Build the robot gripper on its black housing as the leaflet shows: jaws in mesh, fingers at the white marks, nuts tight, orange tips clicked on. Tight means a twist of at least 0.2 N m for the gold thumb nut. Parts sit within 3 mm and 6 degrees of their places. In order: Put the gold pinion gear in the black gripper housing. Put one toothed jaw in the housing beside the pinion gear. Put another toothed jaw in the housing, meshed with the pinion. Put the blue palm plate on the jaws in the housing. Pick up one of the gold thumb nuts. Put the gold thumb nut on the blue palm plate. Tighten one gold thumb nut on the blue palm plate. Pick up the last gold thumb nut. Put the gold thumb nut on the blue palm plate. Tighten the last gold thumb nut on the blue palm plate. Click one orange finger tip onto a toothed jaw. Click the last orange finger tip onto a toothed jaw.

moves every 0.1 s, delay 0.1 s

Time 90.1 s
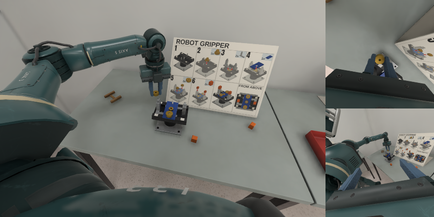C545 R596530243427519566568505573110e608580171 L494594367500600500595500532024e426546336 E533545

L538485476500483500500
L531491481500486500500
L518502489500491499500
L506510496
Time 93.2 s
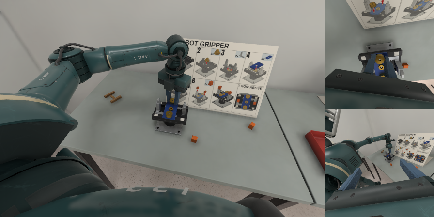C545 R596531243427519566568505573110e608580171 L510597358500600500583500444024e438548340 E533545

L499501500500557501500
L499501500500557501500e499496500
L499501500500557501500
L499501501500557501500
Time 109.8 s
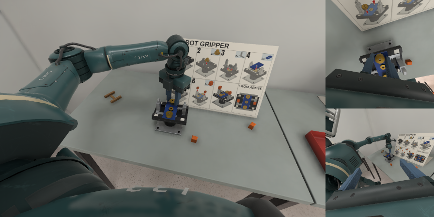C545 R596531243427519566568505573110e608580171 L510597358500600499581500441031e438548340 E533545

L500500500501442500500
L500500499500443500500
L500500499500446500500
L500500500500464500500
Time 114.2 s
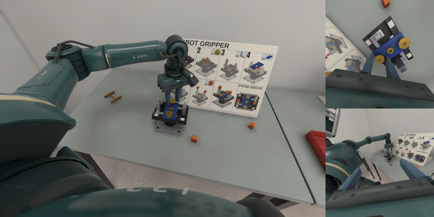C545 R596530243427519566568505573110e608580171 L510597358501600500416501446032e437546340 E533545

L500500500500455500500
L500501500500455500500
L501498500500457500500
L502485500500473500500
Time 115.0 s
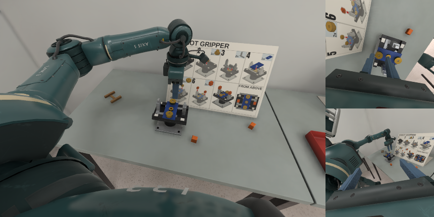C545 R596531243427519566568505573110e608581171 L513584357503600500486501401032e440543341 E533545

L549488490502485493500
L554506489502483492500
L553517490503483491503
L552524490503484491500
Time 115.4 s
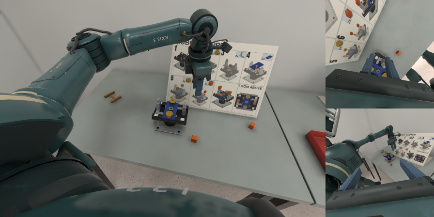C545 R596530243427519566568505573110e608580171 L531580354511599504505503400032e452540342 E533545

L552526489503484491500
L551526490503484491500
L551526490503484491500
L551526490503484491500
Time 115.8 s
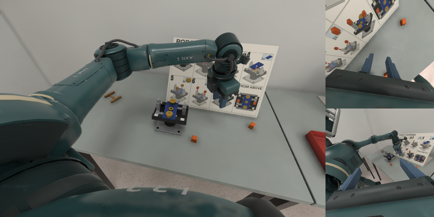C545 R596530243428519566568505573110e608580171 L555591349523597513532505405035e467546341 E533545

L551526490503484491500
L550526490503484492500
L549525491503485492500
L545523491503486492500
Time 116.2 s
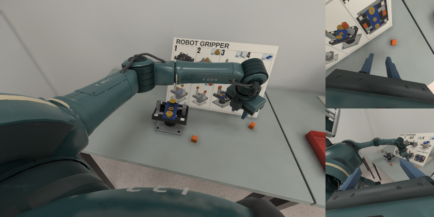C545 R596530243428519566568505573110e608580171 L577602345529593522554503416035e485552335 E533545

L538520493503488493503
L527514495502492495500
L517509497501495497500
L508505499501497498500
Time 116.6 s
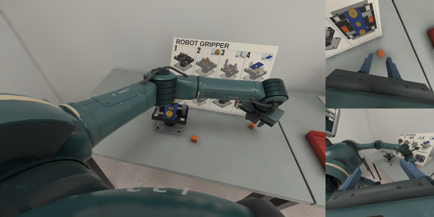C545 R596530243427519566568505573110e608580171 L591609342532590529567500426038e498556327 E533545

hold
hold
hold
hold
L501511503500500500497
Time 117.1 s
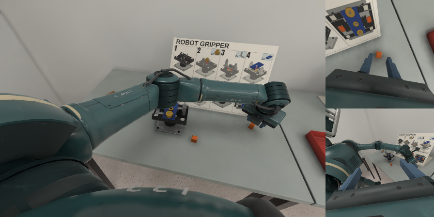C545 R596530243427519566568505573110e608580171 L593610342533589531568500427038e500557325 E533545

L503520506500499500493
L504523506
L504517505
L502510502
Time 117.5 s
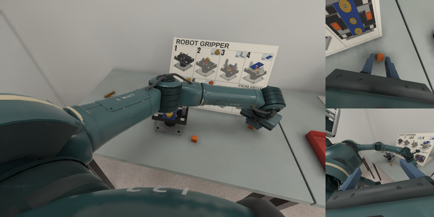C545 R596530243427519566568505573110e608580171 L593616344532589531569500427031e502559323 E533545

L500503501
hold
L500500500500500500478
hold
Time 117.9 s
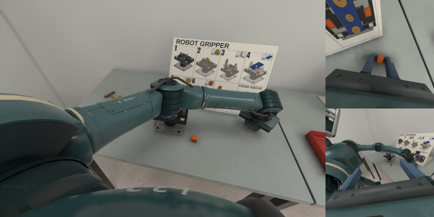C545 R596530243427519566568505573110e608580171 L594619345533589531569500427031e502561322 E533545

hold
hold
hold
hold
L500500500500500500493
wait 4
L492490497500498500500
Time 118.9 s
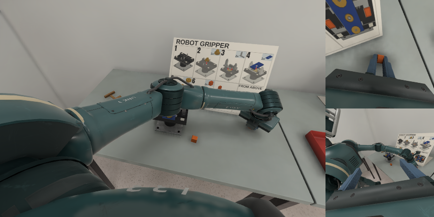C545 R596530243427519566568505573110e608580171 L594619345533589531569500427016e503561322 E533545

L482480494500496500500
L469474490500494500500
L459475486499492500500
L454477484499490500500
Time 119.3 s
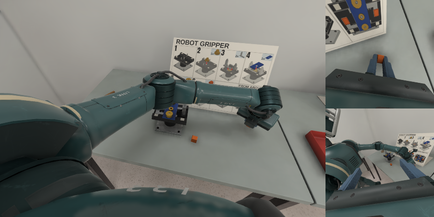C545 R596530243427519566568505573110e608580171 L587612342531589533572500431016e496559328 E533545

L452478484499490500500
L451478486499490501500
L450478489500489501500
L449478494500488501500
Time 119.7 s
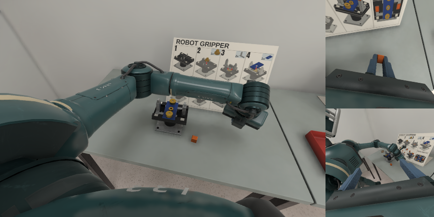C545 R596530243427519566568505573110e608580171 L570604336528589536580499440016e481556336 E533545

L449477500499488500500e466487511
L450476507499488500500e463486510
L451475513500487501500
L453476519500487501500
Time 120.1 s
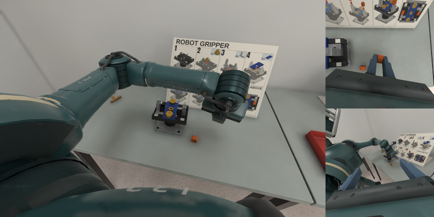C545 R596530243427519566568505573110e608580171 L546593335521589540590499456016e466552341 E533545

L456478523500488501500
L460483523499489501500
L466489519499490500500
L476497513500493500500
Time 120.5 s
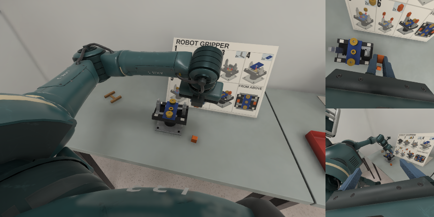C545 R596531243427519566568505573110e608580171 L529584342514589543595500470016e451548342 E533545

L486504508
hold
L499502501
hold
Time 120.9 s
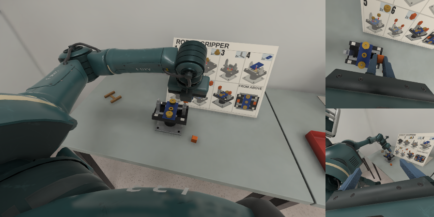C545 R596531243427519566568505573110e608580171 L521584347511589544597499478016e444548341 E533545

L500501500500499500500
hold
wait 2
L499501500
L499503500
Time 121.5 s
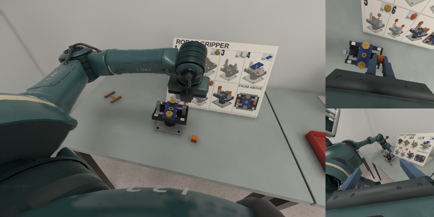C545 R596531243427519566568505573110e608580171 L521584347510589544598499478016e444548341 E533545

L499504500
L499505500
L499505500500499500500
L500505500
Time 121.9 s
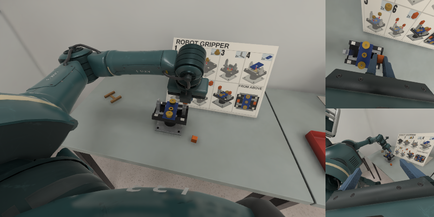C545 R596531243427519566568505573110e608580171 L520586347510589544598500478016e444549341 E533545

L500505500
L500505500
L500505500
L500505500
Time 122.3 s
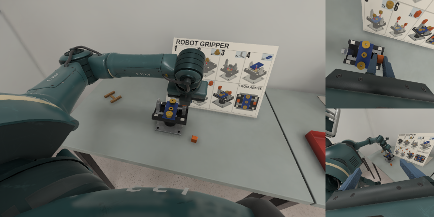C545 R596531243427519566568505573110e608580171 L520588347510589544598500479016e443550341 E533545

L500505500
L500505500
L500504500
hold
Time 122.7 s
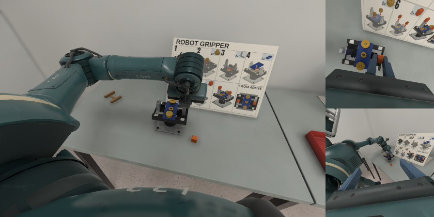C545 R596531243427519566568505573110e608580171 L520590347510589544598499479016e443550341 E533545

hold
L500506500
L500508500
L499510500
L499512500
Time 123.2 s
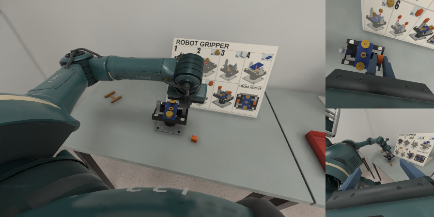C545 R596531243427519566568505573110e608580171 L520590347510589545598499479016e443551341 E533545

hold
L500510500
L500506500
L500501500
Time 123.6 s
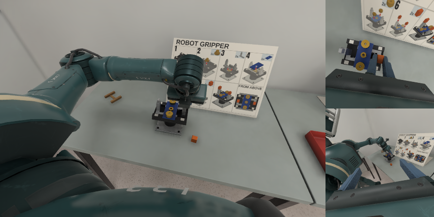C545 R596531243427519566568505573110e608581171 L520590347510589545598499479016e443551341 E533545

L500499500
L500497500
L500497500500500500500
hold
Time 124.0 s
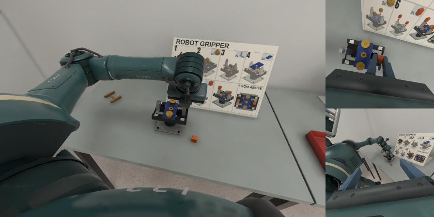C545 R596530243427519566568505573110e608580171 L520590347510590543598500479016e443551341 E533545

hold
L500498500501500500510
L500498500501500500508
hold
hold
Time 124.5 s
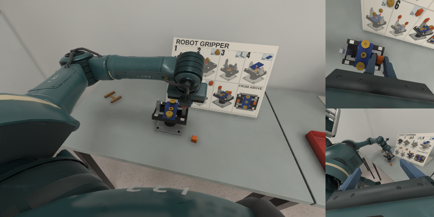C545 R596530243427519566568505573110e608580171 L520589347510589544598499479024e443550341 E533545

hold
hold
L500486500
L501474497499501501507
L508480481494504502500e514487503
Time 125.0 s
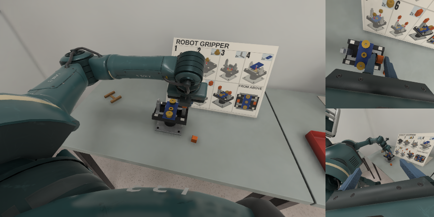C545 R596531243427519566568505573110e608580171 L520587347510589544598500479024e444550341 E533545

L515497464489507504509e521485504
L519513455486508505500e526494503
L518525454486508504504e527508500
L514538464489507503500
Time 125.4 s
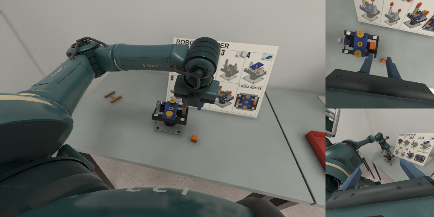C545 R596531243427519566568505573110e608580171 L525584335509595531596501471038e452545342 E533545

L508547478493505502500
L504547490496502501500
L501541496
L500529500
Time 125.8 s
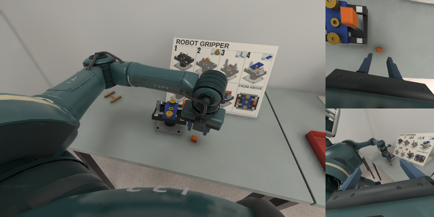C545 R596530243427519566568505573110e608580171 L529602324507598519593501464042e457554341 E533545

L500520500
L500509500
L500503500
hold
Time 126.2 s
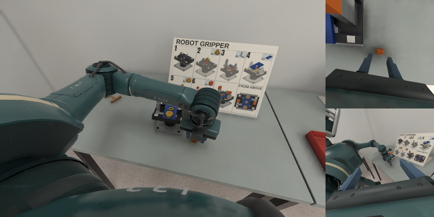C545 R596530243427519566568505573110e608580171 L529611324507598519593500464042e457559340 E533545

hold
hold
L501509505500501500497
L502518509500501499494
L501520510
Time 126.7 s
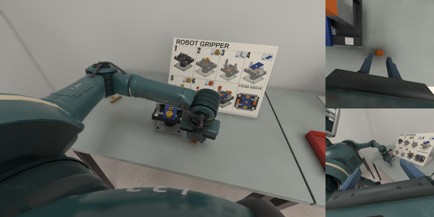C545 R596531243427519566568505573110e608580171 L530612325507598519593500464039e456559340 E533545

L501516508
L501509504
hold
hold
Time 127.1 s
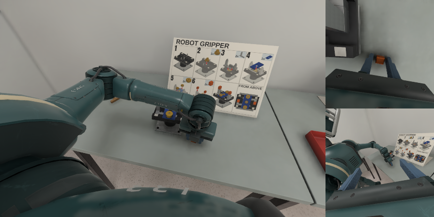C545 R596531243427519566568505573110e608580171 L530619328508598519593500464036e455562339 E533545

L500500500500501500477
hold
hold
hold
hold
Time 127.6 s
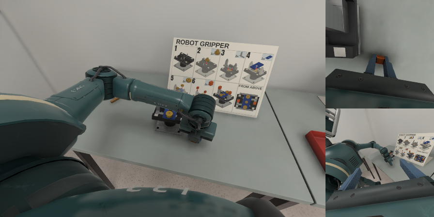C545 R596531243427519566568505573110e608580171 L530619328508598519593499463021e455562339 E533545

hold
L500500500501500500491
hold
hold
hold
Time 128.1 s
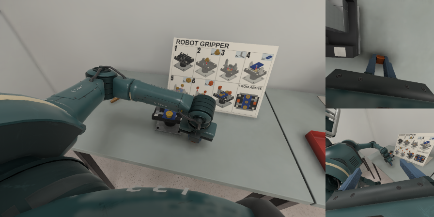C545 R596531243427519566568505573110e608580171 L530619328508598520593500463020e455562339 E533545

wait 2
L499488494
L497475489
L493466491500506500500
L487465495499512501500
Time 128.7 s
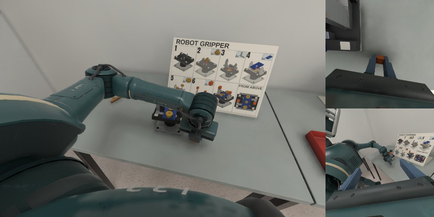C545 R596531243427519566568505573110e608580171 L530614326508598520593500463020e455560339 E533545

L483471498499516501500e480480504
L481479497500519501500
L481485497500520500500
L481487498500519500500
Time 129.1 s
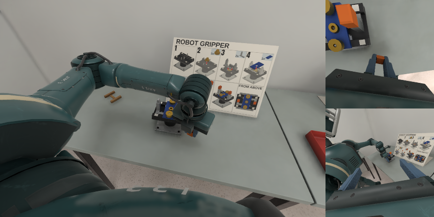C545 R596530243427519566568505573110e608580171 L523602324512598517582500443020e448552341 E533545

L481488500500519501500
L482487502500519501500
L483487505499519500500
L483488508499520500500
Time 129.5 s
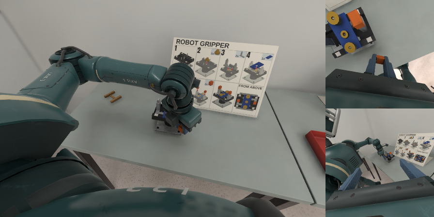C545 R596530243427519566568505573110e608580171 L516597323516598514565501424020e436548340 E533545

L483488513500520501500
L483487516500520501500
L484487519500519500500
L485488522500519500500
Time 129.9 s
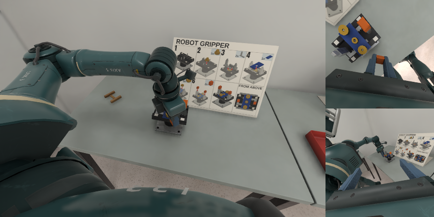C545 R596530243427519566568505573110e608580171 L509591327519598509541500409020e425545336 E533545

L485488526500519501500
L486487528500520501500
L486488529500520500500
L486490529500519500500
